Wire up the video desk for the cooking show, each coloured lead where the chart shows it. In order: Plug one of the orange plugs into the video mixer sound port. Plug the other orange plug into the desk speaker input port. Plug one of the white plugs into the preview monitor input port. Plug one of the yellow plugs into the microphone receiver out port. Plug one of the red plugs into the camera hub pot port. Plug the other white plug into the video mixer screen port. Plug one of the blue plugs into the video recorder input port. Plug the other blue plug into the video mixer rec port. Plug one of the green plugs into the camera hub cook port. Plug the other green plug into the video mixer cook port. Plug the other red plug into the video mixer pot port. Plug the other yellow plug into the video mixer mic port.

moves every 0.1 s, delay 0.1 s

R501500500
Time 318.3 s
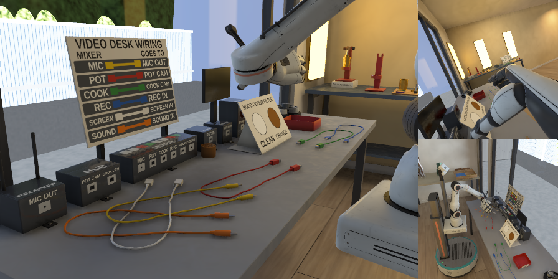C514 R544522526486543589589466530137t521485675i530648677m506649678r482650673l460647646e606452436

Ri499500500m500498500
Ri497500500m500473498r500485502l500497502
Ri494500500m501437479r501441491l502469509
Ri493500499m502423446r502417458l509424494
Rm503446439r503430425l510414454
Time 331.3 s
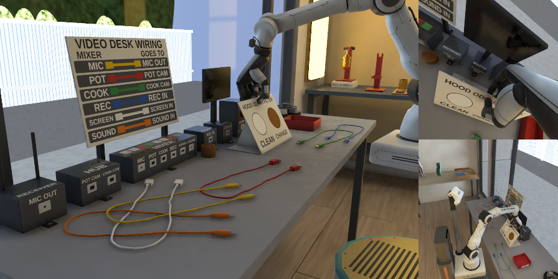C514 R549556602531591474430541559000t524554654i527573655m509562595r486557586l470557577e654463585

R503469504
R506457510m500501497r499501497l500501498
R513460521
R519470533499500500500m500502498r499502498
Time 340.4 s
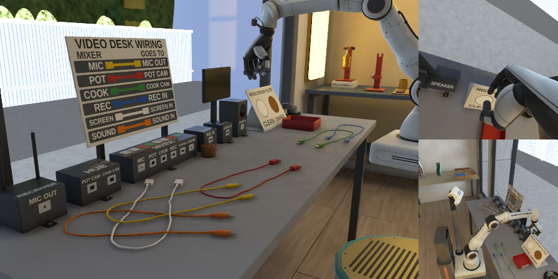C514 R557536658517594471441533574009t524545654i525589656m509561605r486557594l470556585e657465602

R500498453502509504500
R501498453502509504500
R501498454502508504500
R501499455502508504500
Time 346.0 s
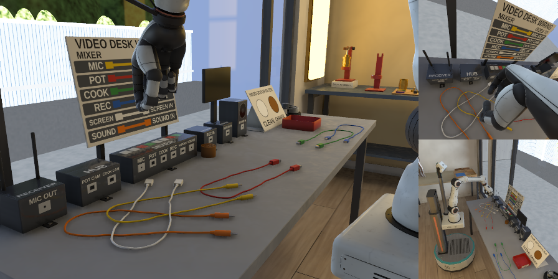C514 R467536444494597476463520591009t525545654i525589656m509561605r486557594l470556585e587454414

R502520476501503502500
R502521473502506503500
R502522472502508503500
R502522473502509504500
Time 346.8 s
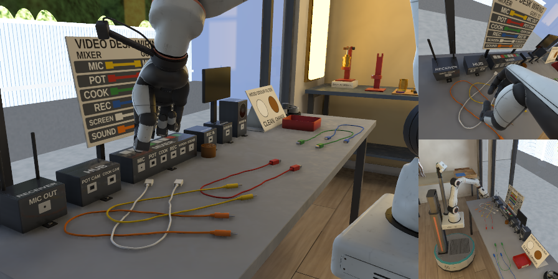C514 R466554423482597484480512597009t525545654i525589656m509561605r486557594l470556585e586454409

R502526470503510504500
R502528469504511504500
R502532470504512504500
R501536471505512504500
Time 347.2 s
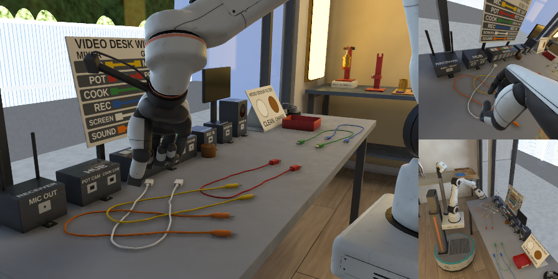C514 R466565411475597493495506600009t525545654i525589656m509561605r486557594l470556585e578457403

R501537479504510503500
R502537486503507503500
R502529494501504502500
R502520499
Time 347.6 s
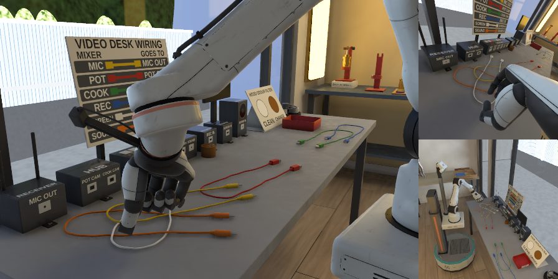C514 R466581402470595504511500599009t525545654i525589656m509561605r486557594l470556585e566464395

R501510501
hold
R501499500
hold
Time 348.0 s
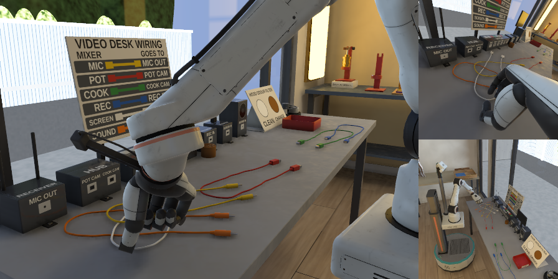C514 R466587401469595504512500599009t525545654i525589656m509561605r486557594l470556585e563466393

hold
R499502504500499498500
R497506508500498496500
R495511510499498495500
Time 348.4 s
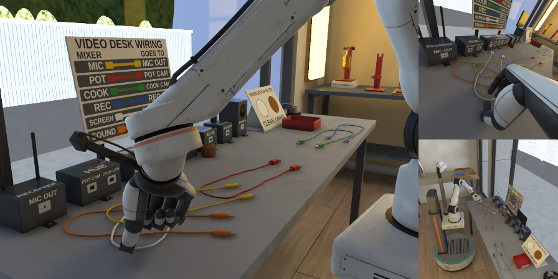C514 R466588402471596504511500599009t525545654i525589656m509561605r486557594l470556585e563466393

R496513510499498495500
R498512507
R500508503
R501504500
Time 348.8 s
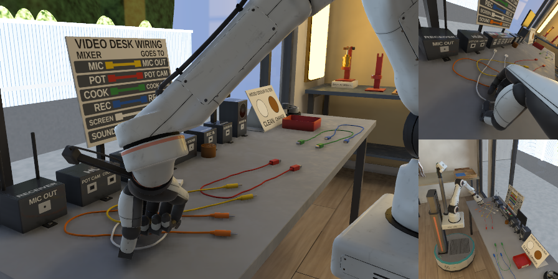C514 R464594405477597502509500600009t525545654i525589656m509561605r486557594l470556585e558469394

hold
hold
hold
R500500501
R500502501
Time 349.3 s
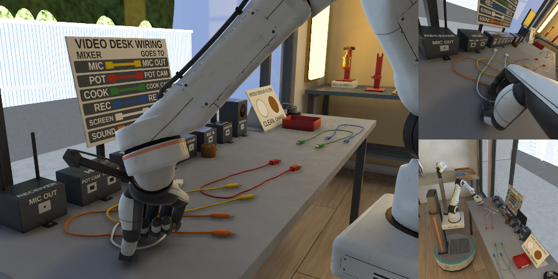C514 R464594405476597502508500600009t525545654i525589656m509561605r486557594l470556585e558469394

R501503500
R501499500
Ri500500501
Rt500499502
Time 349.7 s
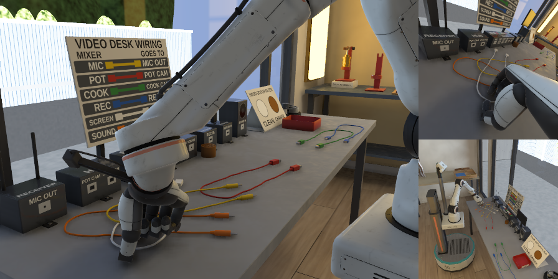C514 R464594405476597502508500600009t525545654i525589656m509561605r486557594l470556585e558469394

Rt500500501
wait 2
Rt499502500i500497500
Rt500504500i501495500
Rt500504500i501495500
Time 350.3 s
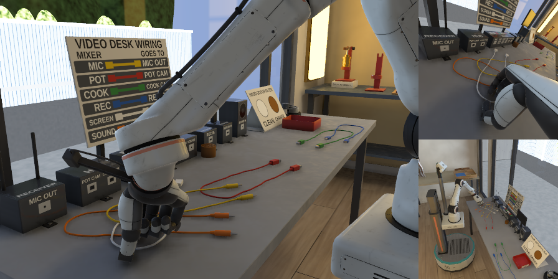C514 R464594405476597502509500600008t525546655i525588657m509561605r486557594l470556585e558469394

Rt500503500i500495500
Rt500503500i500495500
Ri500495500
Rt500503500i501495500
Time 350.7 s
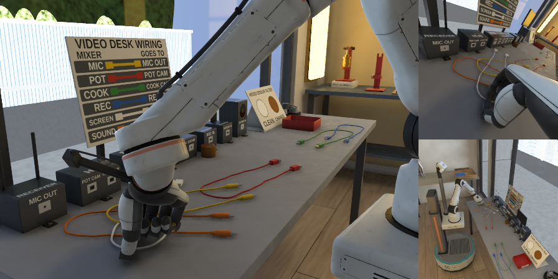C514 R464594405476597502509500600001t525550654i526582657m509561605r486557594l470556585e558469394

Rt500503500i501495500
Rt500504500i501495500
Rt500504500i500495499
Rt500504500i500495499
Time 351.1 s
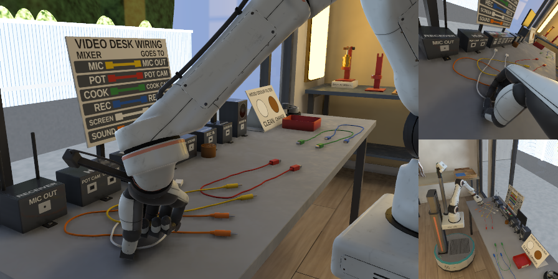C514 R464594405476597502509500600000t525554654i527576657m509561605r486557594l470556585e558469394

Rt499504500i500495499
Rt500504500
Rt500500499i500499499
Rt500504498i501495497m500501498r500500498l501500498
Rt501508496i502492495m500500495r500500496l501500496
Rt501510495i502490494r500500496
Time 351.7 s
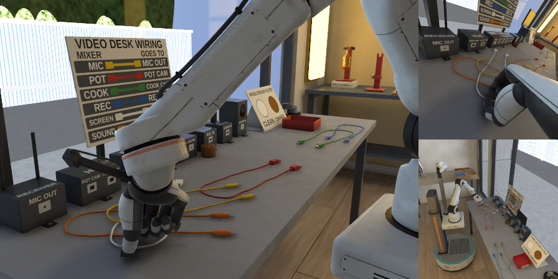C514 R464594405476597502509500600000t525555655i527574657m509562605r486557593l470556584e558469394

Rm500500495r500500496l501501496
Rt501510496m500500496r500500496l501501496
Rm500500496r500500496
Rm500500496r500501496l500501497
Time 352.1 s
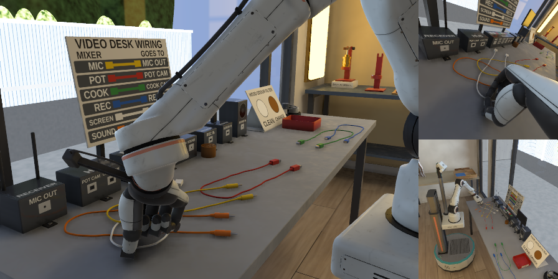C514 R464594405476597502509500600000t525556655i527573657m509562598r486557588l470557579e558469394

R501499501m500500496r500501496l500501497
R501493501m500500496r499501496l500501497
R501486500500500501500m500500496r499501496l500501497
R500477500500500502500t501508496i502491495m500501496
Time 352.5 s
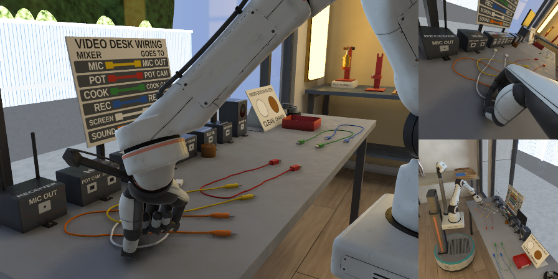C514 R464593405476597502509500600000t525556655i527574657m509562593r486558583l470558575e558469394

R500471500500499502500t500505498i501494497r500502498l500501498
R500467500500500502500t500504498i501495497m500502499r500502499
R500467500r500502499
R500467500500500501500t500505497i501494496
